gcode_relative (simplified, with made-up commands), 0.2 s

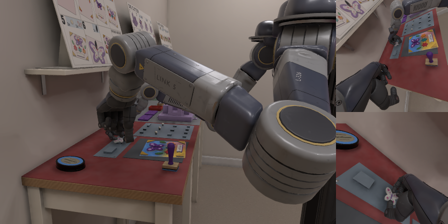R 611 -83 827, 0 0 -100, 100 1 0, 13, tips 17 24 107, 18 62 109, 6 43 74, -10 40 66, -21 39 59. L 467 234 948, 0 0 -100, -65 76 0, 12, tips 18 -28 107, 17 -67 108, 6 -43 74, -10 -40 66, -22 -39 59. Base. Camera 255 761 1144, 19 -96 -22, -98 -20 1

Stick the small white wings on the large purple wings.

T1 G91 G1 X-0.4 Y0.2 Z-0.1 A0.0 B0.0 C0.0 S0.0
T1 M100 (thumb) -0.1 4.6 -1.6
T1 M100 (index) 0.1 0.4 -1.5
T1 M100 (middle) 0.7 -0.1 -2.7
T1 M100 (ring) -0.3 -0.5 -2.5
T1 M100 (little) 0.3 0.5 -2.5
T2 G91 G1 X0.0 Y0.0 Z0.0 A0.0 B0.0 C0.0 S12.4
